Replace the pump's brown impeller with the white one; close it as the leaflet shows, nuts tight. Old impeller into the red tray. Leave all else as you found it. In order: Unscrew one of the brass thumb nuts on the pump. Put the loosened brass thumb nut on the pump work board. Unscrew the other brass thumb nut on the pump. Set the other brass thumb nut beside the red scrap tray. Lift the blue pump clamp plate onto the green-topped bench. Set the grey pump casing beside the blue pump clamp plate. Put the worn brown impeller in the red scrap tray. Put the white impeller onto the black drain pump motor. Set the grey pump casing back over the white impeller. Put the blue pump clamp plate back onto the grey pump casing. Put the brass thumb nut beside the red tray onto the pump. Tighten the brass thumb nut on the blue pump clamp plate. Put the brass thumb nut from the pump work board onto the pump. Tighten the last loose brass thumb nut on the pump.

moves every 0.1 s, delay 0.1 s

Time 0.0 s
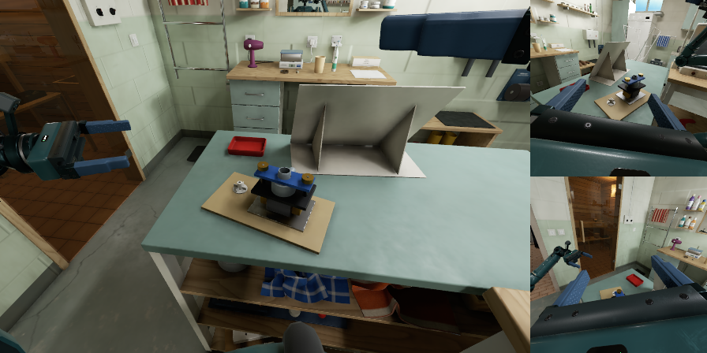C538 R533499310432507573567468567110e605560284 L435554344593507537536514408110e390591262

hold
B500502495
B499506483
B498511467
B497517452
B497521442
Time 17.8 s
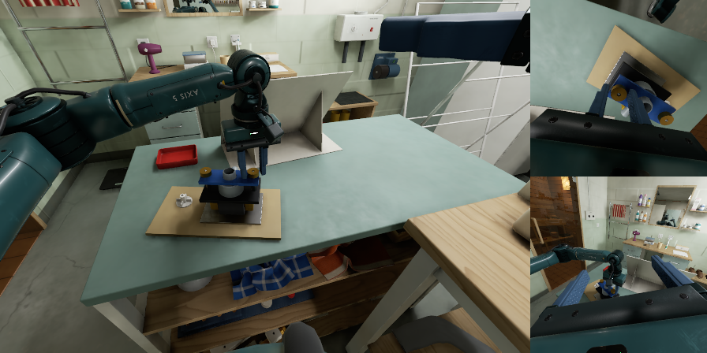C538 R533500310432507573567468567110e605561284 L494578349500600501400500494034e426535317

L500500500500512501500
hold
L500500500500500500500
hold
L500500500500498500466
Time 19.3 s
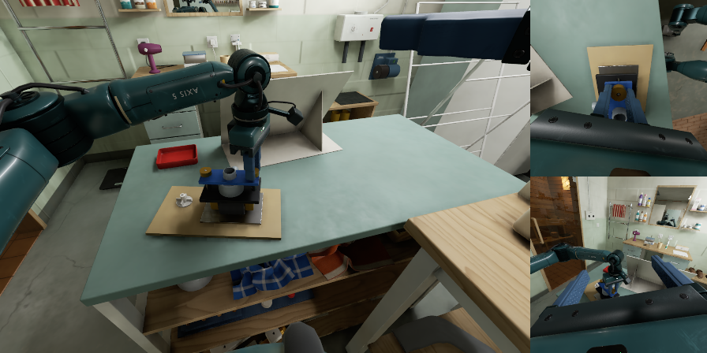C538 R533499310432507573567468567110e605560284 L494578349499600500489500401025e427533316

L501500500500442499500
L501500500500441500500
L501500500500441500500
L501500500500442499500
L501500500500441499500
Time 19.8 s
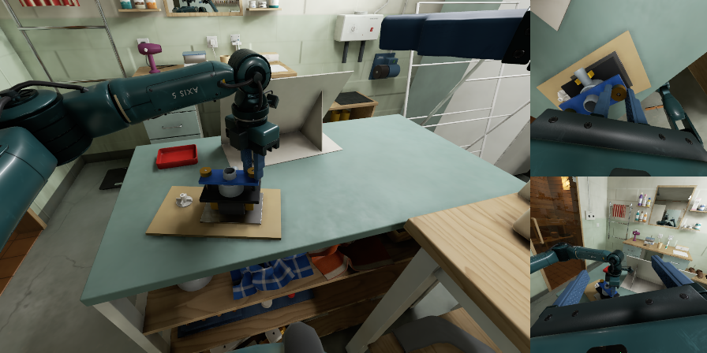C538 R533499310432507573567468567110e605560284 L494578349499600501584501446025e427532316

L501500500500441499500
L501500500500442499500
L501500500500442499500
L501500500500441499500e499495499
L501500500500441499500
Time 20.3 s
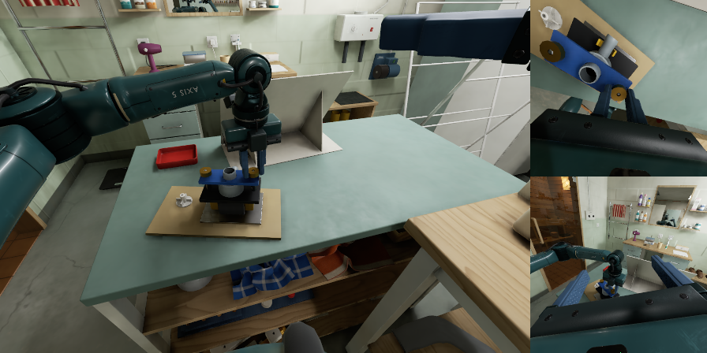C538 R533499310432507573567468567110e605560284 L494578349499600501585501552025e427531316

L501500500500442499500
L501500500500441499500
L501500500500442499500
L500500500500445499500
L500500500500467499500
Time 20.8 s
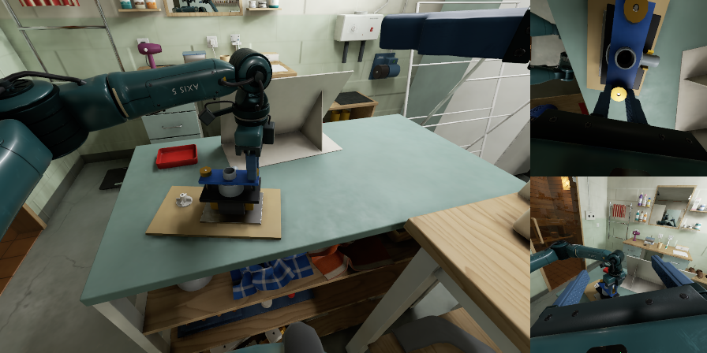C538 R533499310432507573567468567110e605560284 L494578349499600500493500600025e427529316

L500500500500488499500
hold
hold
L501500500500507500510
L501500500500516500509
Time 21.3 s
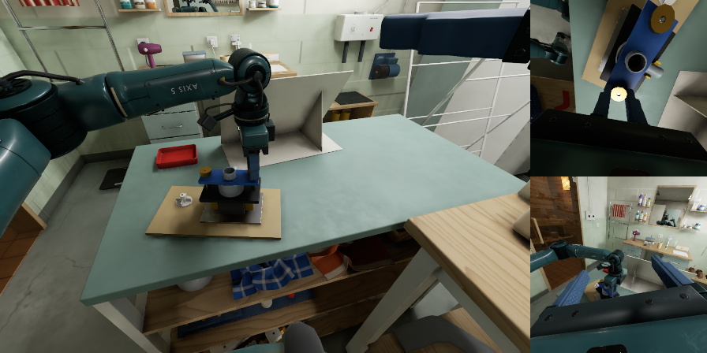C538 R533499310432507573567468567110e605560284 L494578349499600500487500599031e427529316

L500500500501533499500
L499500500501550500500
L499500500500557500500
L500500500500559500500
L500500500501559500500
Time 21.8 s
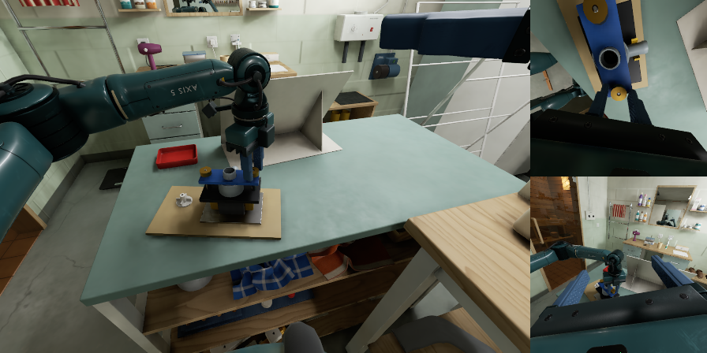C538 R533499310432507573567468567110e605560284 L494578349500600500569500573034e426531316

L500500500501559501500
L500500500500559501500
L500500500500559500500
L500500501500559500500e498499499
L500500500501559500500
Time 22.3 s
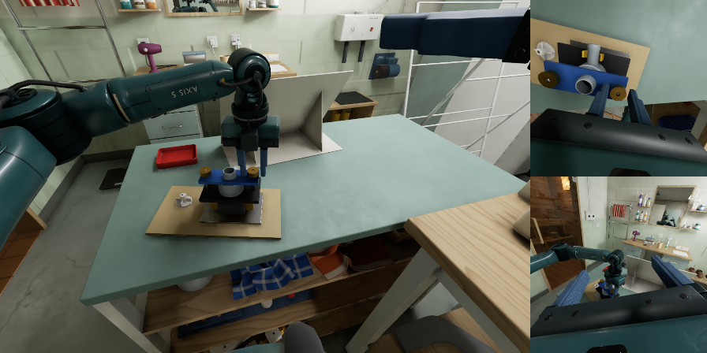C538 R533499310432507573567468567110e605560284 L494578349500600500595500470034e427532316

L500500500501559500500
L500501500500558500500
L500500500500558501500
L500500500501558501500
L500500500500559500500
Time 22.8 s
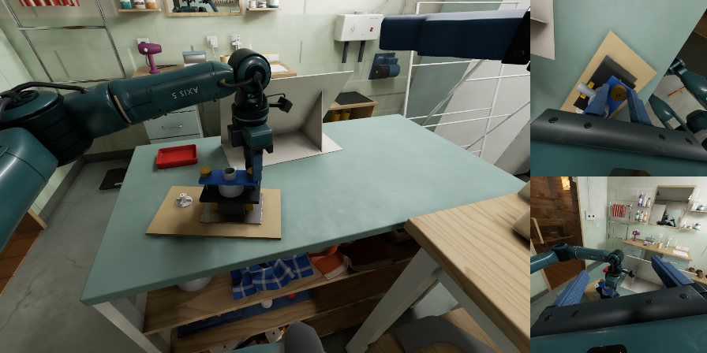C538 R533500310432507573567468567110e605560284 L494578349499600501515501401034e427533316

L500500500500558500500
L500500500500558500500
L500500500500559500500
L500500500500558500500
L500500500501559500500
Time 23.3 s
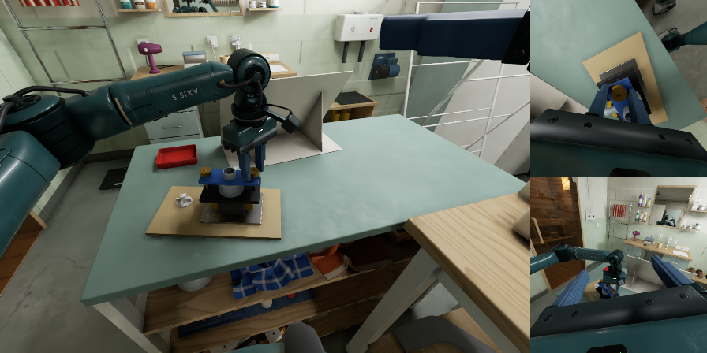C538 R533500310432507573567468567110e605560284 L494578349500600500418500443034e427534317

L500500500501558501500
L500500500500554501500
L500500500500533500500
L500500500500511500500
hold
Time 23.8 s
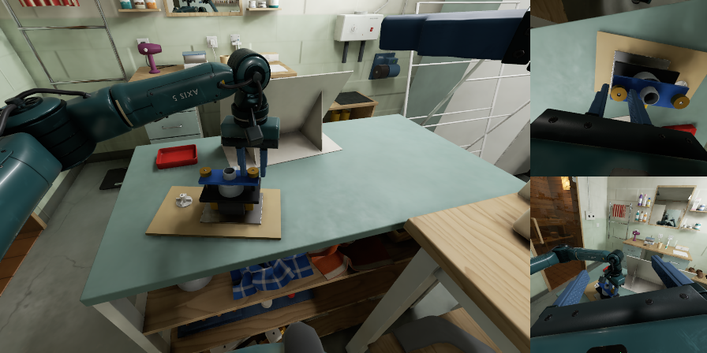C538 R533500310432507573567468567110e605560284 L494578349500600501401500514034e427535317

L500500500
L500500500500499500466
L500500500500493500500
L500500500500484500500
L500500500500467500500
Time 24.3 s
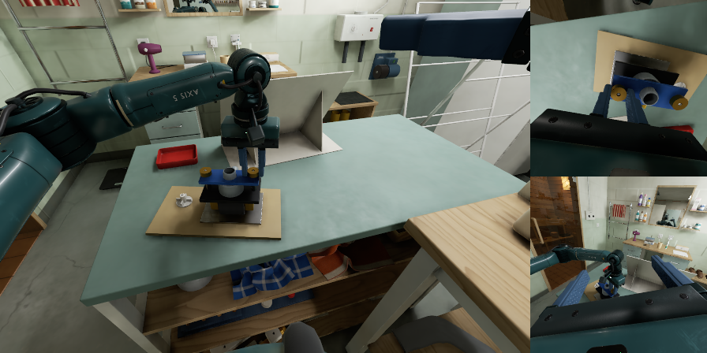C538 R533500310432507573567468567110e605560284 L494578349499600501400499503026e427535317

L500500500500450499500e498495499
L500500500500443499500
L500500500500441499500
L500500500500442499500
L501500500500442499500
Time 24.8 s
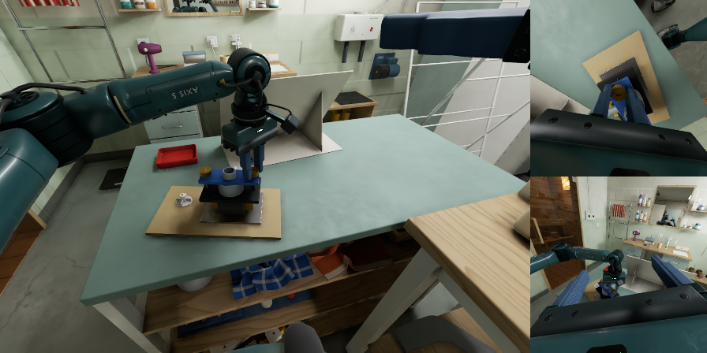C538 R533499310432507573567468567110e605560284 L494578349499600501447500415026e427533316

L501500500500441499500
L501500500500442499500
L500500500500442499500
L500500500500442499500
L500500500500442499500
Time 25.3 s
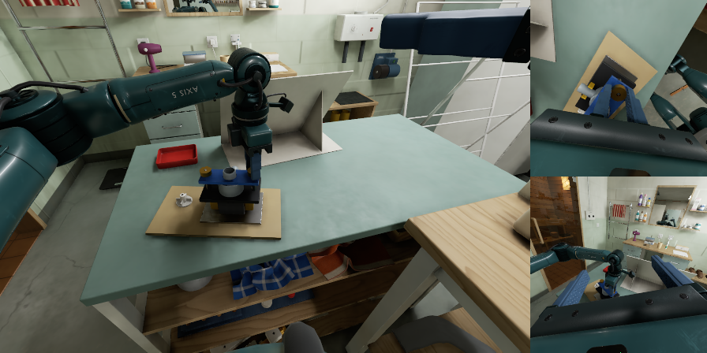C538 R533499310432507573567468567110e605560284 L494578349499600501552501415026e427533316

L501500500500440499500
L501500500499441499500
L501500500499441499500
L501500500500442499500
L500500500500442499500e498495499
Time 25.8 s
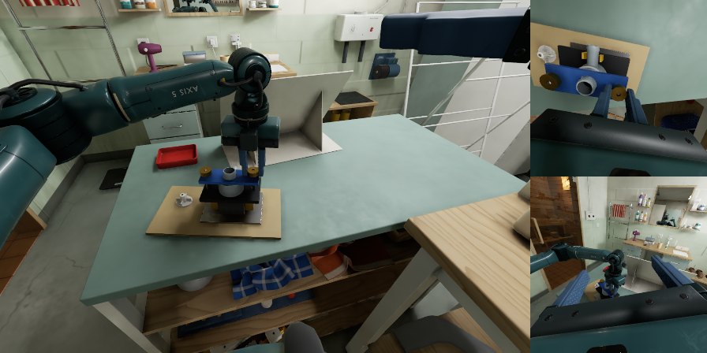C538 R533499310432507573567468567110e605560284 L494578349499600501599501511026e427532316

L500500500500442499500
L501500500500441499500
L501500500500441499500
L501500500500441499500
L501500500500442499500
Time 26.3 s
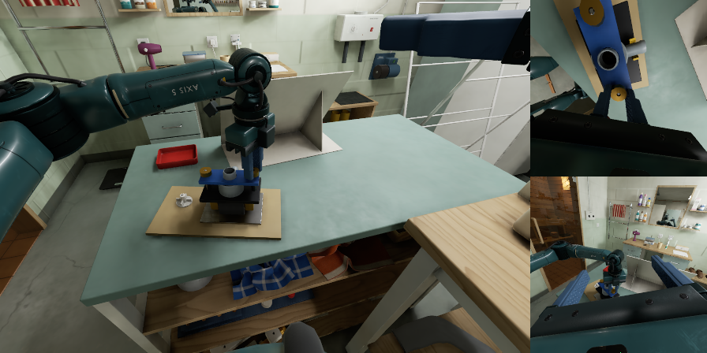C538 R533500310432507573567468567110e605560284 L494578349499600500534500594026e427530316

L501500500500446499500
L501500500500466499500
L501500500500488499500
hold
hold
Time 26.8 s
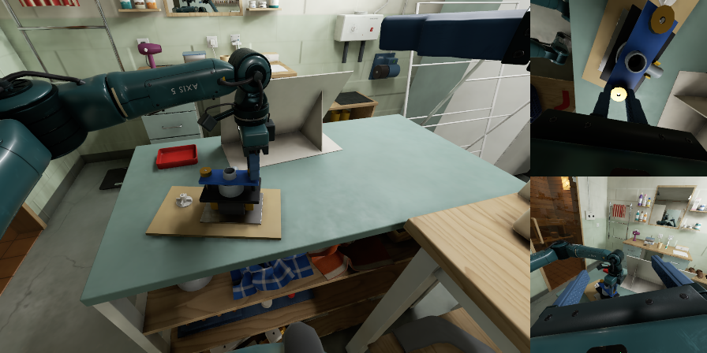C538 R533500310432507573567468567110e605560284 L494578350499600500482500598026e427530316

L501500500500508500510
L501500500500517500508
L501500500500534499500
L499500500501550500500
L499500500501557500500
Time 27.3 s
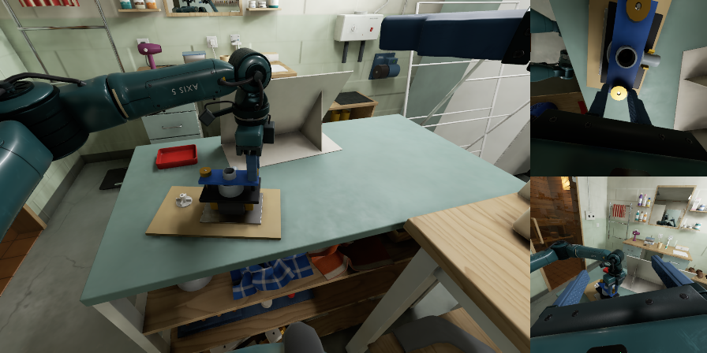C538 R533500310432507573567468567110e605560284 L494578349499600501531500595034e426530316

L500500500500558500500
L500500500500558500500
L500500500500558500500
L500500500501559500500
L500500500501559500500
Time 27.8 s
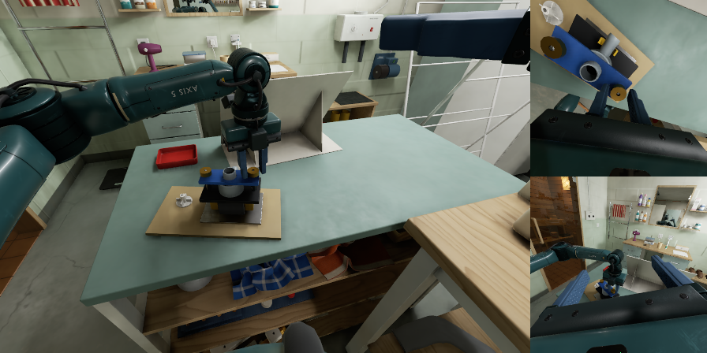C538 R533500310432507573567468567110e605560284 L494578349500600500599500515034e426532316

L499500500501559501500e500499500
L500500501500559501500
L500500500500559500500
L500501500500559500500
L500500500501558500500
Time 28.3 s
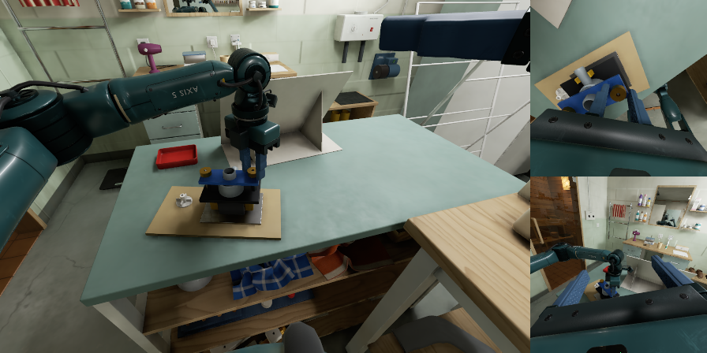C538 R533500310432507573567468567110e605560284 L494578350499600500557501417034e427533316

L500500500500559500500
L500500500500559500500
L500500500500559500500
L500500500501558500500
L500500500501558500500
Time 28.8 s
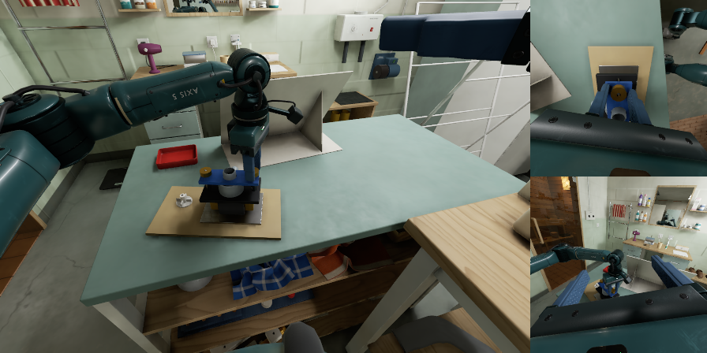C538 R533500310432507573567468567110e605560284 L494578349500600501450500413034e427534317

L500500500500559501500
L500500500500558501500
L500500500500559500500
L499500500500554500500
L500500500500533500500
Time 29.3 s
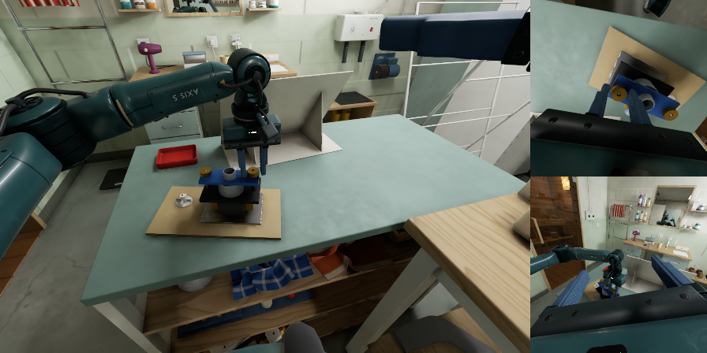C538 R533500310432507573567468567110e605560284 L494578349500600500400500504034e427535317

L500500500500512500500
hold
L500500500
L500500500500499500466
L500500500500493500500
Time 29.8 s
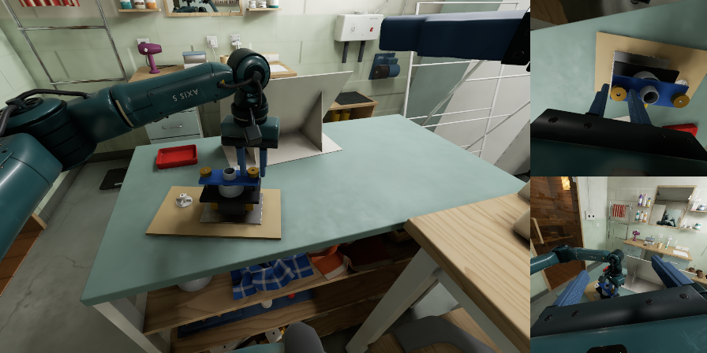C538 R533500310432507573567468567110e605560284 L494578349500600500401500514028e427535317

L500500500500484500500e501495500
L500500500500467500500
L500500500500450500500
L500500500500442500500
L500500500500442500500
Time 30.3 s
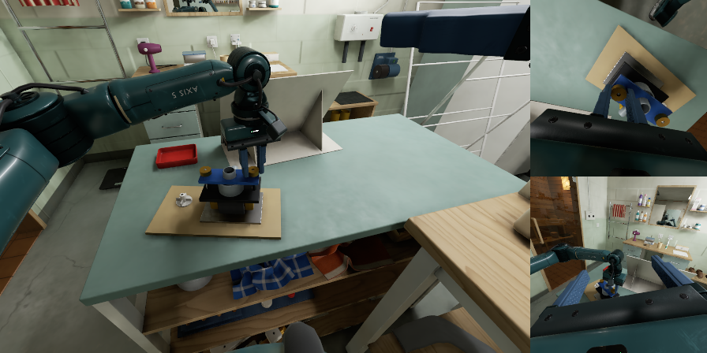C538 R533499310432507573567468567110e605560284 L494577349499600501416500446025e427533316

L500500500500442499500
L500500500500442499500
L500500500500441500500
L500500500500442500500
L500500500500441499500
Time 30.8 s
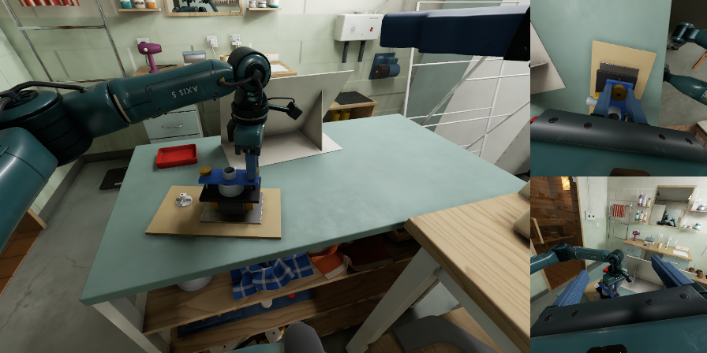C538 R533499310432507573567468567110e605560284 L494577349499600501511501401025e427533316

L500500500500441499500
L500500500499442500500
L500500500499442500500
L500500500500442500500
L501500500500441499500
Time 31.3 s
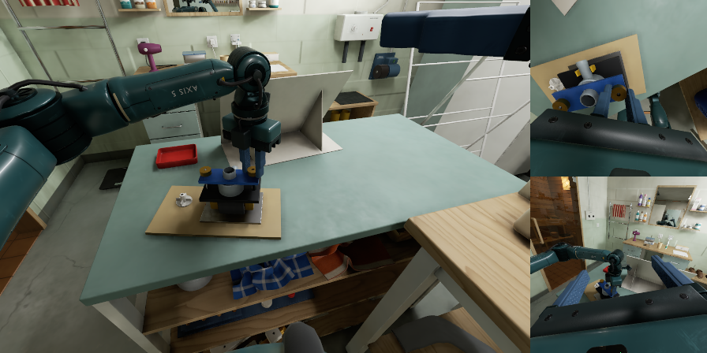C538 R533499310432507573567468567110e605560284 L494577349499600501594501466025e427532316

L501500500500441499500
L500500500500441499500e498494499
L500500500499441499500
L500500500499442499500
L501500500500442499500
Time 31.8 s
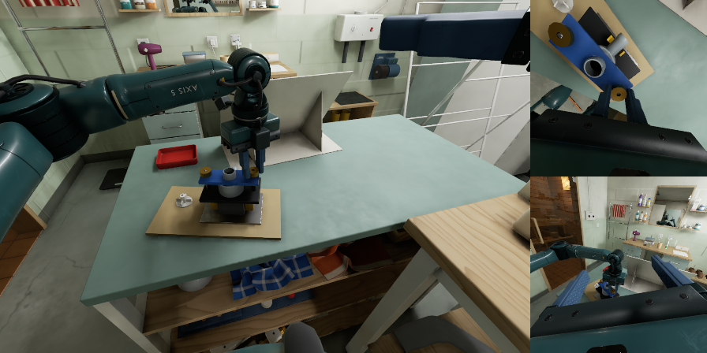C538 R533500310432507573567468567110e605560284 L494578349499600500572500570025e426531316

L501500500500441500500
L500499500500442500500
L500498500500445499500
L500498500500466499500
L500499500500489500500
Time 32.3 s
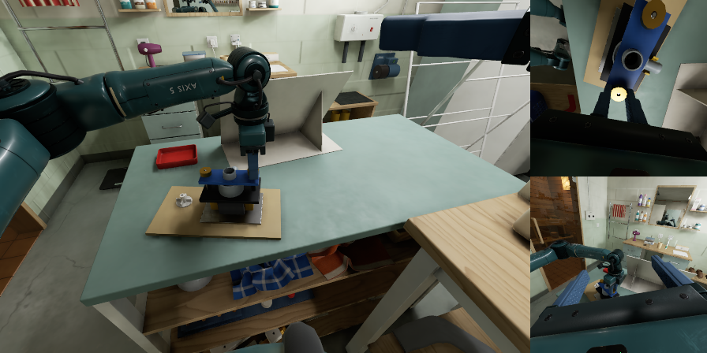C538 R533500310432507573567468567110e605560284 L494577349500600501484499599025e426529316

hold
L500499500500500500500
L500498500
L500490500
L500481500
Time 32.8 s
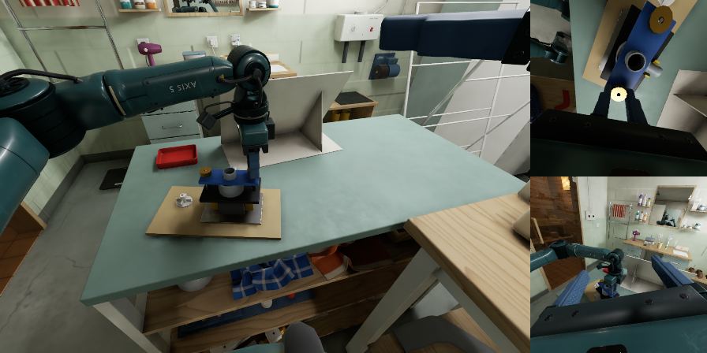C538 R533500310432507573567468567110e605560284 L494575349500600501483499598025e426528316

L497473501500501500500
L491472503500502500500
L472482510500507500500
L454494517500512500500
L445501520500515500500
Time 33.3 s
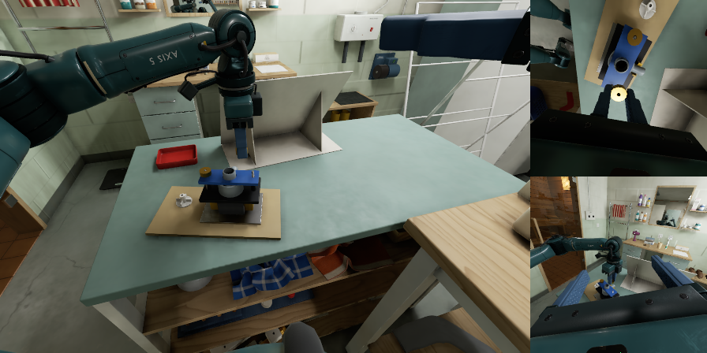C538 R533500310432507573567468567110e605560284 L483565354500600501493499600025e420525313

L443502520500518501500
L445501520500520501500
L445501520501521501500
L444502520501523500500
L444502520500524500500
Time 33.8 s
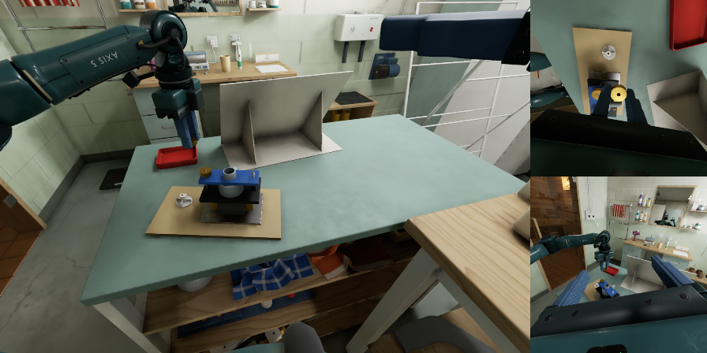C538 R533500310432507573567468567110e605560284 L452566365500600501531499595025e405528307

L445503520500524501500
L446506520501523501500
L451516518501522501500
L458526515501520501500
L469535511501518501500
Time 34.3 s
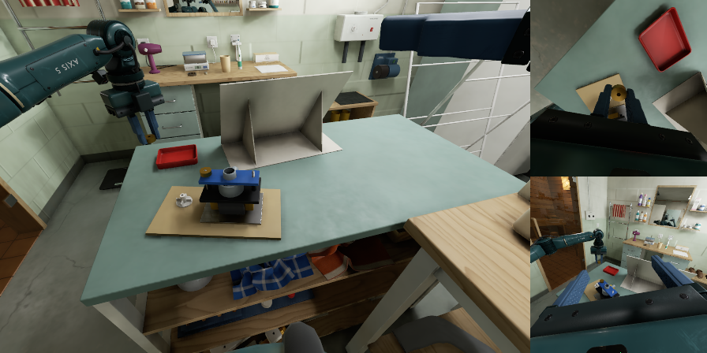C538 R533500310432507573567468567110e605560284 L424573375500600500567500574025e400531304

L480540507500516501500
L490542504500514500500
L497543502501512500500
L499542501501509500500e497514499
L500539500500507500500e500512500
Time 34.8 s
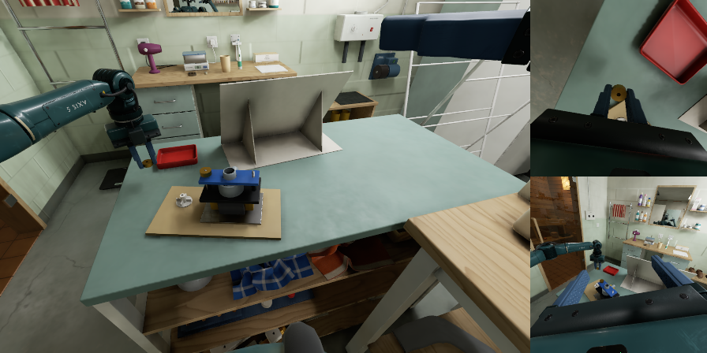C538 R533500310432507573567468567110e605560284 L418596377500600501584500555025e398540304

L500532500500504500500
L500525500
L500517500
L501511500
L500505500
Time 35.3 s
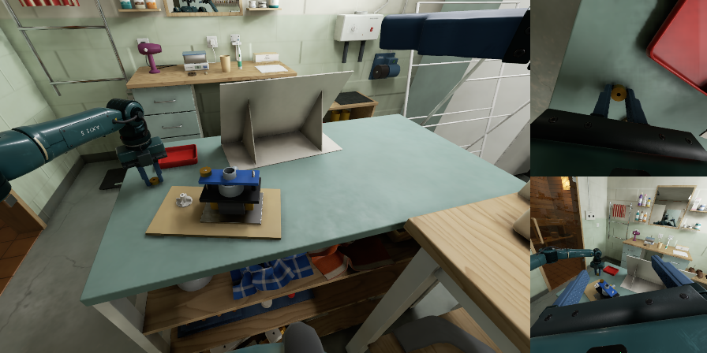C538 R533499310432507573567468567110e605560284 L418608377500600500586500552025e399545304

hold
hold
L500504500500500500515
hold
L500502500
hold
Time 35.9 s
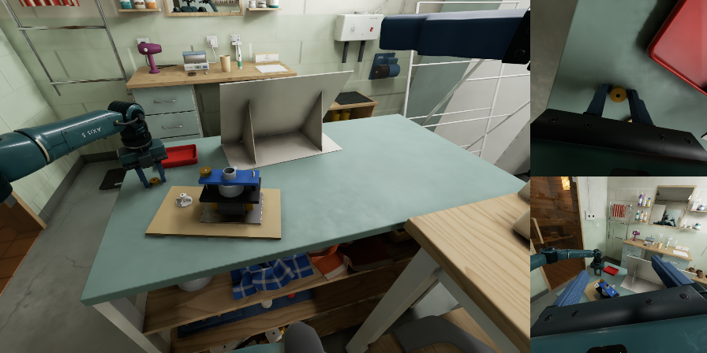C538 R533499310432507573567468567110e605560284 L418609377500600501586500552040e399545304

L500498500
L500489500
L501478500500502500500
L500467500500513500500
L500461500500527500500
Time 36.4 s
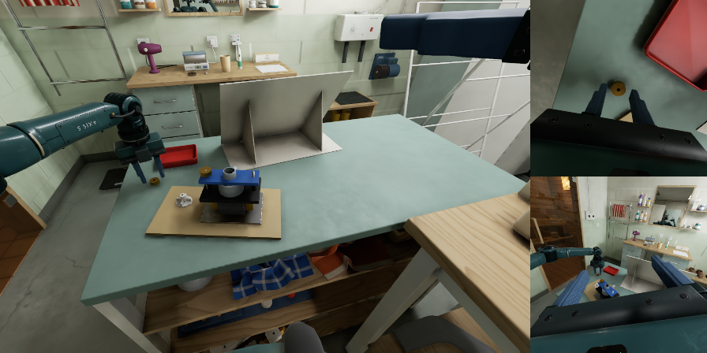C538 R533499310432507573567468567110e605560284 L418600377500600501590500544040e398542304

L501459500500541500500
L502460499500551501500
L505464498500555501500
L508469496500556500500
L512473494500557500500
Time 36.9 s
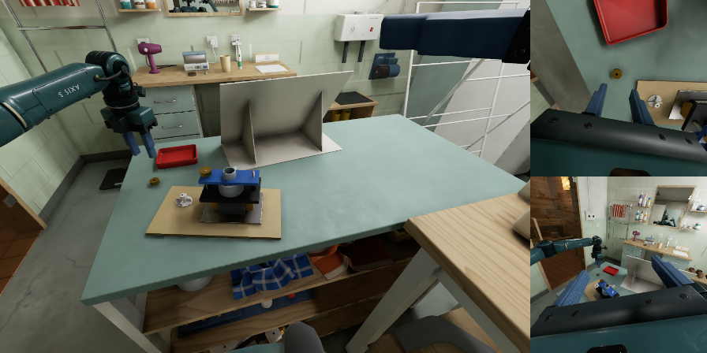C538 R533499310432507573567468567110e605560284 L420579376500600501589501454040e399534304

L514477492500556501500
L517481491500556501500
L520485490500556500500e501491500
L522488489500557500500
L523491488500556500500
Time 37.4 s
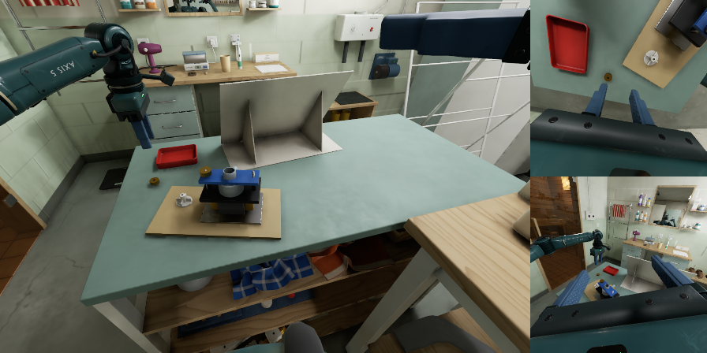C538 R533499310432507573567468567110e605560284 L430569371500600501501501400040e399529303

L523495488500555501500
L524497487500557501500
L525499487500556500500
L525500487500556500500
L526499486500556500500
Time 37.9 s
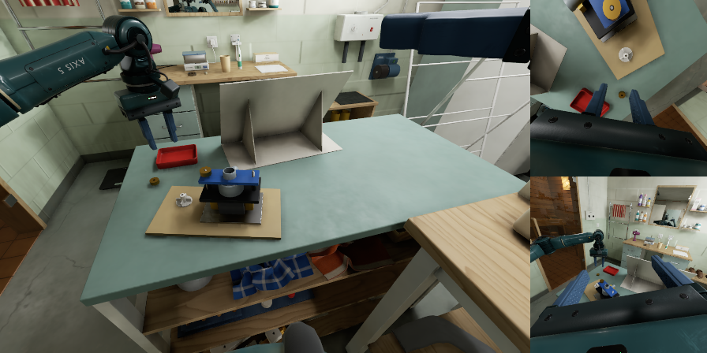C538 R533499310432507573567468567110e605560284 L443567364499600501413500451040e400530304

L527499485500555500500
L530499484500556501500e507496504
L532500483500555501500
L534501482500550500500
L533504483499543500500
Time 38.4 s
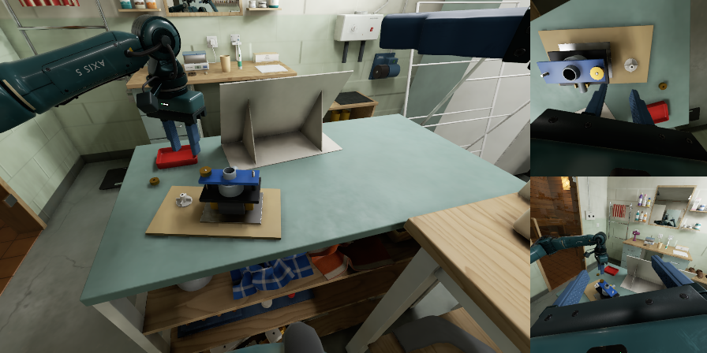C538 R533499310432507573567468567110e605560284 L460567355500600501414499550040e404529307

L523509489500525500500
L511514494500508500500
L503511498
hold
hold
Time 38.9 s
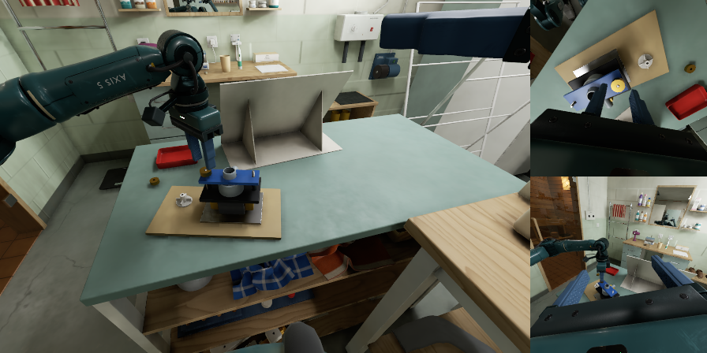C538 R533499310432507573567468567110e605560284 L467572351500600501427499568040e406531308

hold
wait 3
L500507499
L500514499
L500516499
L500513499
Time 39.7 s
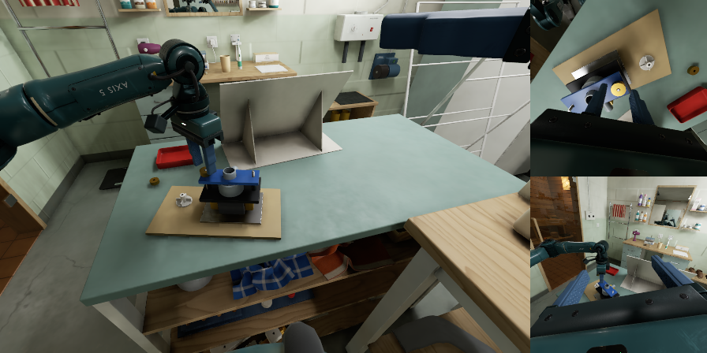C538 R533499310432507573567468567110e605560284 L467576351500600500427499568040e405534308

L500508499500500501500
L500503500
hold
hold
L500500500500500500460
hold
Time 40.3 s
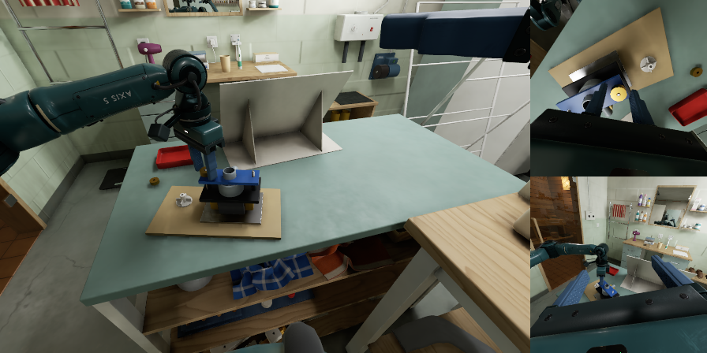C538 R533499310432507573567468567110e605560284 L467579351499600500427499568040e405534308

hold
hold
hold
hold
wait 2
L500500500500489500500
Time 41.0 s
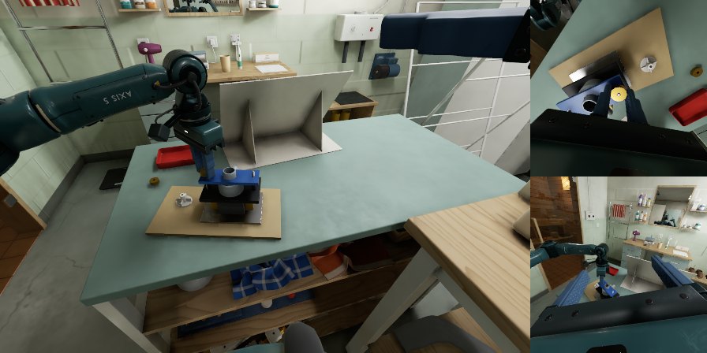C538 R533499310432507573567468567110e605560284 L467579351499600500427499568026e405534308

L500500500500476500500
L500500500500462499500
L500500500500449499500
L500500500500445499500e500497500
L500500500500444499500
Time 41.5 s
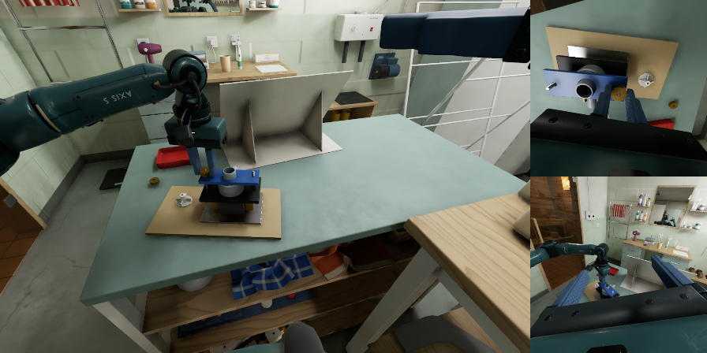C538 R533500310432507573567468567110e605560284 L467579351499600500400499498026e405534308

L500500500500444499500
L501500500500443499500
L501500500500443499500e499497499
L501500500500444499500
L501500500500444500500
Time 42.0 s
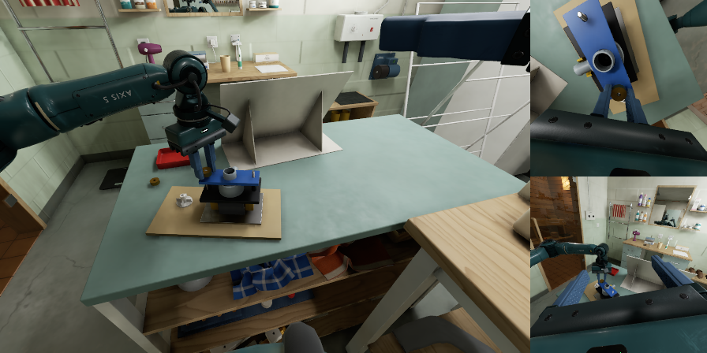C538 R533500310432507573567468567110e605560284 L467579351499600500454499411025e405533308

L501500500500444500500
L501500500501443500500
L501500500501444500500e499497499
L501500500500444500500
L501500501501444500500
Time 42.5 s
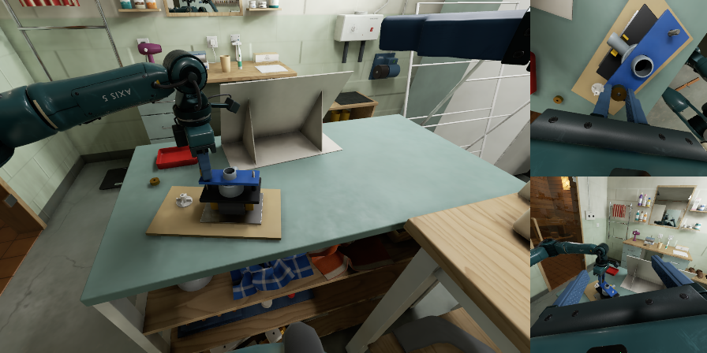C538 R533500310432507573567468567110e605560284 L467579351499600500556500417025e405532308

L501500501501444500500
L501500501501443500500e501495500
L501500501500443500500
L501500501500444500500
L501500501501444500500
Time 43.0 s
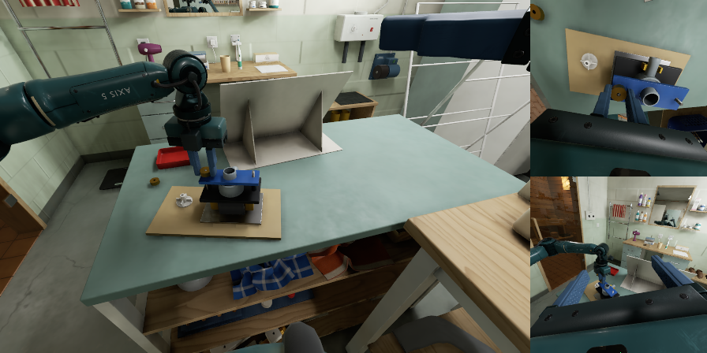C538 R533500310432507573567468567110e605560284 L467579351499600500599501510025e405531308

L501500501501444500500
L501500501500444500500
L501500501500444500500e500495499
L500500501500443500500
L500500500500443500500
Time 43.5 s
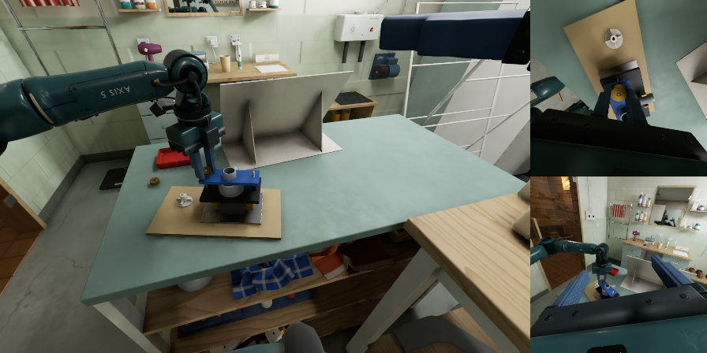C538 R533499310432507573567468567110e605560284 L467578351499600500538501592025e405529307

L500500500500444500500
L501500500500448500500
L501500500500468500500
L500500500500488500500
hold
